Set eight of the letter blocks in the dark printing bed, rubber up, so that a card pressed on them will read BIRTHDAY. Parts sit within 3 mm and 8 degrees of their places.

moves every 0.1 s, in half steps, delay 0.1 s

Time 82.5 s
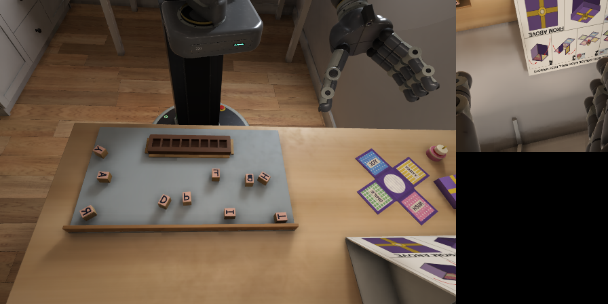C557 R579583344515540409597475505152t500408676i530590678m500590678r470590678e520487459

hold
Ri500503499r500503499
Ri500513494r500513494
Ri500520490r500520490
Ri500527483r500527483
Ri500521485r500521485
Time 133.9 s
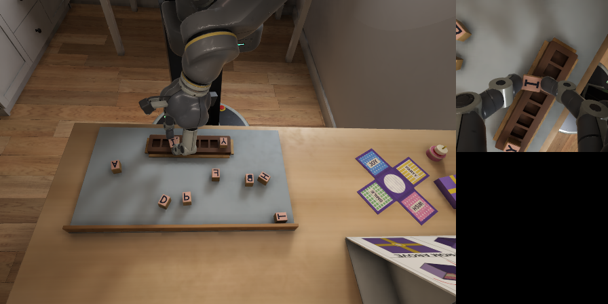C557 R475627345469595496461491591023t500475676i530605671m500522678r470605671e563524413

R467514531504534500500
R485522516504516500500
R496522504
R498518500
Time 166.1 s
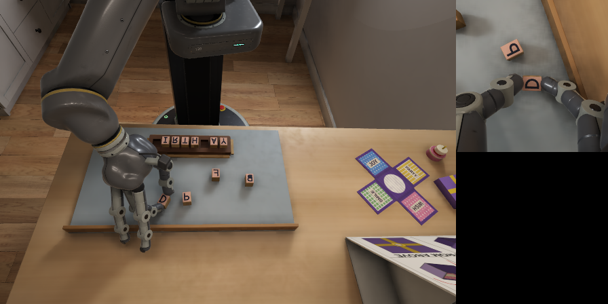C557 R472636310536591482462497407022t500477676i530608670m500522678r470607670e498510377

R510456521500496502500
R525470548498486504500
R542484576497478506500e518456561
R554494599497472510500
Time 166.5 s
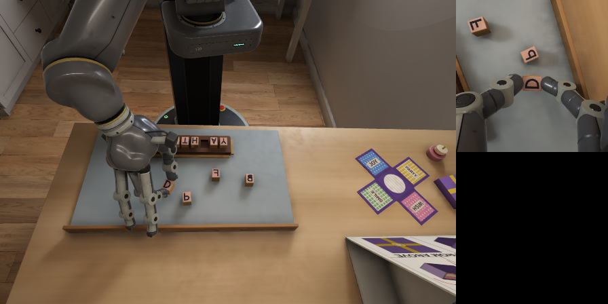C557 R478628320535592484471494404022t500477676i530610669m500522678r470606670e501500389

R561498613497468510500
R562498617495468511500
R555500609495470511500
R545502586497476508500
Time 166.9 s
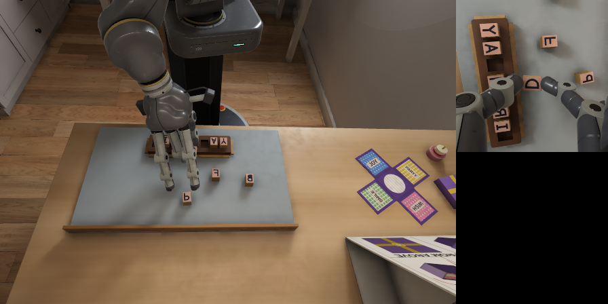C557 R491627344531594487494488401022t500477676i530610669m500522678r470606670e501488411

R530508555500482504500
R515516527502490502500
R505522508
R500520500
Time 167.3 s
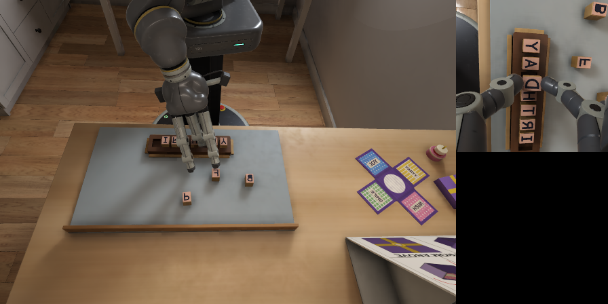C557 R495630352529595489503488401022t500477676i530610669m500522678r470606670e499486416

R498516500
hold
hold
hold
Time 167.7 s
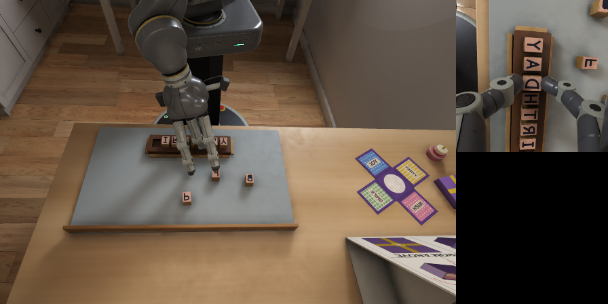C557 R495633352529595490503488401022t500477676i530610669m500522678r470606670e501488412

R502504500496500500500
R502506500
R500506500496500500500
hold
R502500504
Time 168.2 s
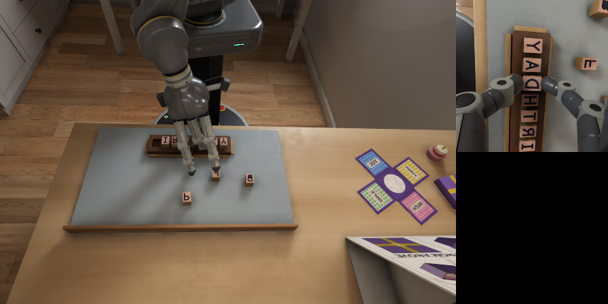C557 R495634352529595487503485401022t500477676i530610669m500522678r470606670e500488412

R504500504502500498500
R500502502505500493500
R496506496509500487500
R493508495513500485500
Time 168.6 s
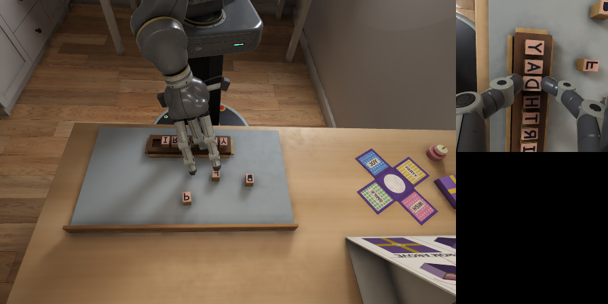C557 R495634353532594489503488401022t500477676i530610669m500522678r470606670e500489409

R493506493513500485500e505524447
R496504496509500489500
hold
hold
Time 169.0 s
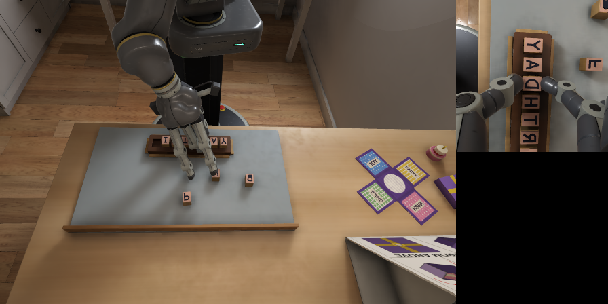C557 R494635352541591496502495400022t500477676i530610669m500521678r470606670e501492402

hold
Rt500502499i500502499m500496499
Rt500499500i500501500m500499500
Rt500498500m500501500
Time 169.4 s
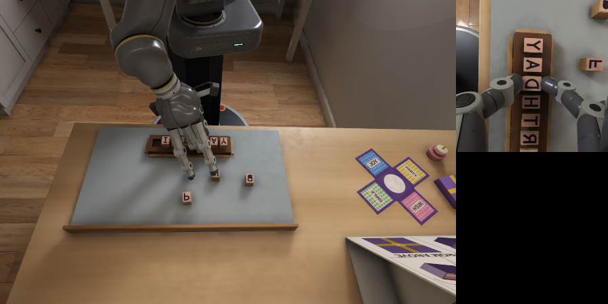C557 R494635352541591496502495400022t500476676i530610669m500522678r470606670e501493401

Rt500497500m500503500
Rt500496500m500504500
Ri500502498r500502499
Ri500508494r500510494
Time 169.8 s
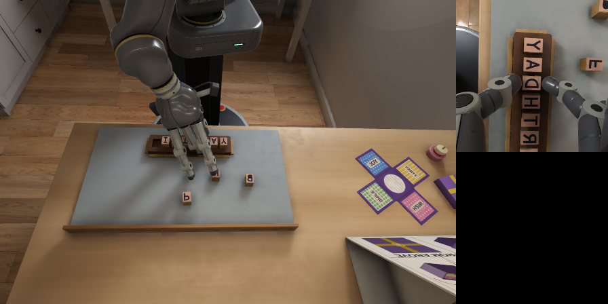C557 R494635352541591496502495400028t500473676i530609669m500524678r470606670e501493401

Ri500507495r500513491
R500492500t500495500i500514489m500505500r500512491
R500480500t500496500i500509492r500508493
R500472500i500508493r500505495
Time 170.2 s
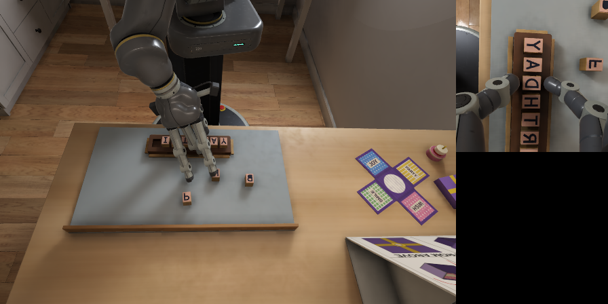C557 R494634352541591496502495400036t500469676i530618663m500528679r470620661e500491403

R502470500r500503497
R513476489500506500500
R528488475500512500500i500505496
R548498459502520502500i500505496
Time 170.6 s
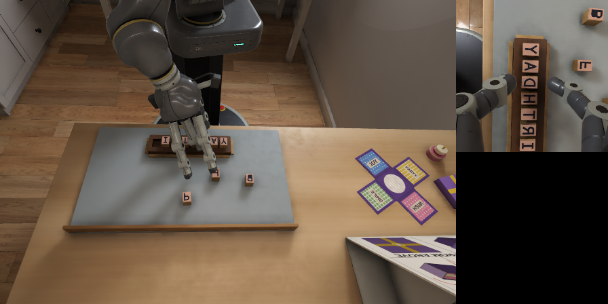C557 R495629351541591495500495400040t500467676i530621660m500531679r470624657e500489408

R567500443502530502500i500503497
R580498432500534500500
R583498429500536500500
R576500434500534500500i500503497e554516495
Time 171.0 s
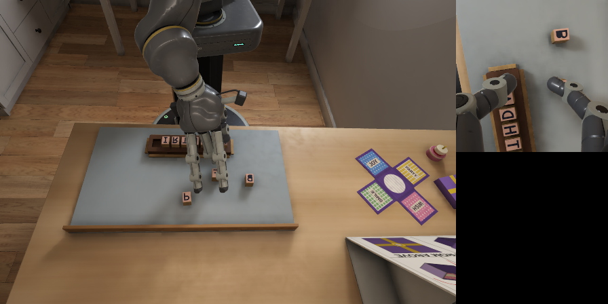C557 R511628337538592488476497403040t500467676i530622659m500531679r470624657e509491407

R567500443500528500500
R548500459500520500500
R524500480498512500500
R507500493
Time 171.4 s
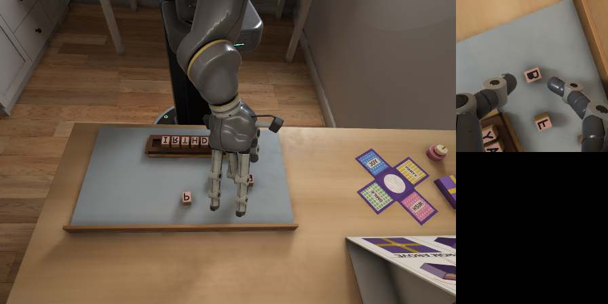C557 R524628326535592482459498409040t500467676i530622659m500531679r470624657e518494406

R500502498
R498504500
R500502500
hold
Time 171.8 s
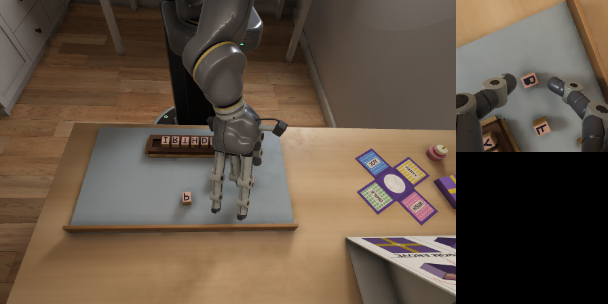C557 R524629325534592481458497410040t500467676i530622659m500531679r470624657e518495406

R500500500
hold
R500512500
R498532500
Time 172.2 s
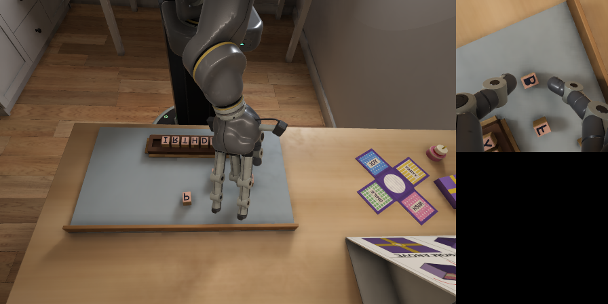C557 R524630325535592481458497410040t500467676i530622659m500531679r470624657e518495405

R498542500
R498534500
R500522502500500498500t500509500i500503497m500490500
R500514502t500502499i500502498m500497499
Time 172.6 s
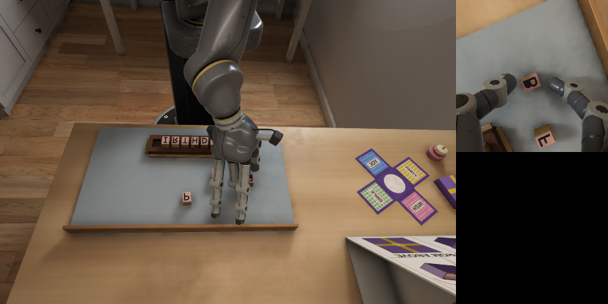C557 R524637325535592481458497409040t500468676i530622659m500531679r470624657e519498400

R500508500t500505499i500499500m500493498r500496504
R500504500t500506500i500503497m500494500r500501500
Rt500504500m500496500
Rt500504500m500496500
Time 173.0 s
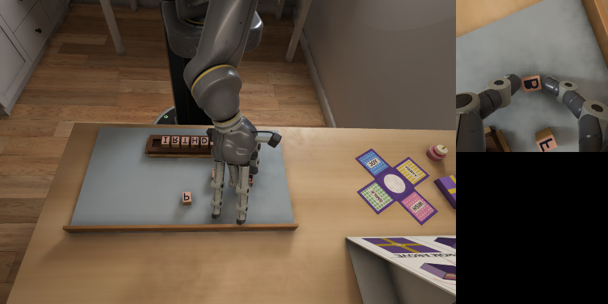C557 R524639326535592481458497409025t500475676i530620662m500522678r470624658e519499399

R500502498t500501499m500497499
Rt500503499i500501499m500494498r500497502
Ri500498502r500495504
Rt500504499i500496503r500494505
